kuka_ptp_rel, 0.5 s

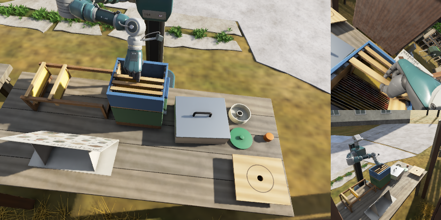R joints 107 31 -96 107 68 -80 79, 555 -2 308, 0 0 -100, 100 1 0, 8, tips 15 30 124, 15 62 125, 7 45 63, -10 43 56, -22 42 51. Torso joints 621. Base. Camera 1139 140 1052, -50 0 -87, -9 99 5

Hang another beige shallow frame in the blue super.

PTP_REL {A1 2.03, A2 0.13, A3 1.91, A4 -1.14, A5 2.85, A6 -1.93, A7 -1.76}
GRIP(9.8)
SET_thumb({thumb_x -0.2, thumb_y -1.6, thumb_z 0.0})
SET_index({index_x -0.1, index_y 3.5, index_z 0.2})
SET_middle({middle_x 0.0, middle_y -2.1, middle_z 4.0})
SET_ring({ring_x 0.4, ring_y -1.6, ring_z 4.5})
SET_little({little_x -0.8, little_y -0.2, little_z 3.5})
